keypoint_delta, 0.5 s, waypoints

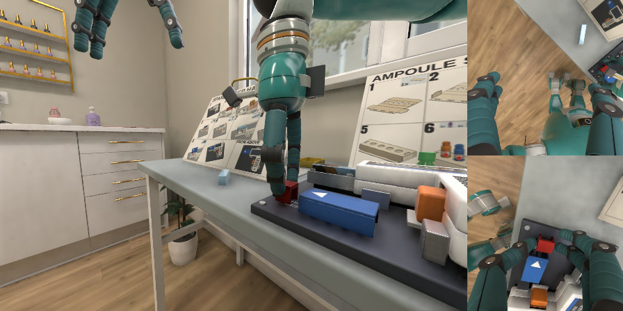R 64 57 204, 4 100 2, 45 -4 89, 30, tips 0 -22 144, 12 29 147, -12 22 147. L -157 -144 257, 0 100 0, 99 0 -14, 126, tips 0 75 145, 12 -74 147, -12 -74 147. Base. Camera 96, 0 12 99, 100 0 0

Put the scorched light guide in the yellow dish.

R500500500494500488506500511t500491501i500499500m500508500 B500500500
